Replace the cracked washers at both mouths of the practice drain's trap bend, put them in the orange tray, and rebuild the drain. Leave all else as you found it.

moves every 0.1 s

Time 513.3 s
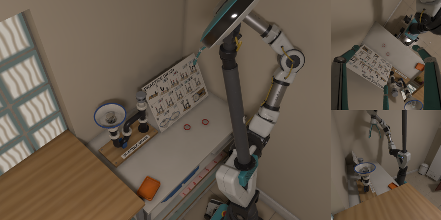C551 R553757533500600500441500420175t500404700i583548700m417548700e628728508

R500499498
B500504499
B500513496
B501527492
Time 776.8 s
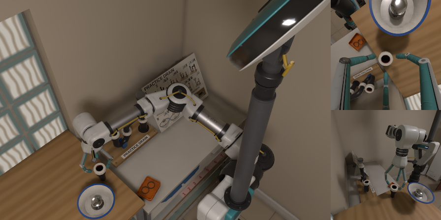C551 R420811428500600500403500524070t500459699i536521700m465521700e506736460

R501520499
R501531499
R500534499
R500530498
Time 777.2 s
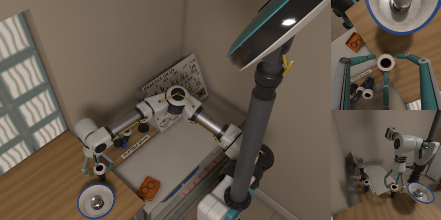C551 R420821428500600500403500524070t500459699i536521700m465521700e506741462

R500522498
R501512498
R501505498
Re500498499
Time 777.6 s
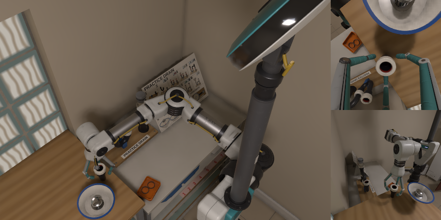C551 R420825428500600500403500524070t500459699i536521700m465521700e505744462

hold
hold
hold
Rt500503500i497498500m503498500
Rt500508500i493496500m508495500
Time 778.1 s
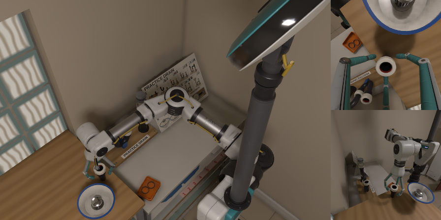C551 R420826428500600500403500524066t500460699i535520700m466520700e505743462

Rt500512500i489494500m511494500
R500499499t500512500i489494500m511494500
Rt500510500i491494500m505497500
Rt500505500i495497500m505497500
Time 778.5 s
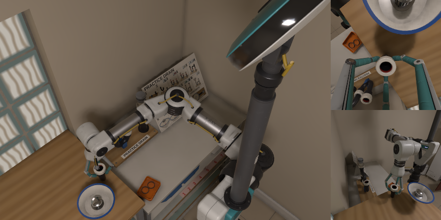C551 R420825428500600500403500524042t500473700i524514700m476514700e505743462

Rt500505498i492495497m509494497
Rt500517494i477487491m525485490
R500498498t500529490i464479484m537478483
R500491498t500532489i461477482m540478482
R500483499i460476481m540477481
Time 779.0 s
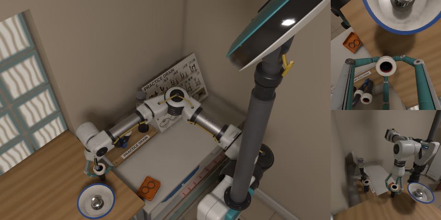C551 R420825428500600500403500524038t500475698i522514699m479513699e505743462

R500479499t500531489
R500480499
R500486499
hold
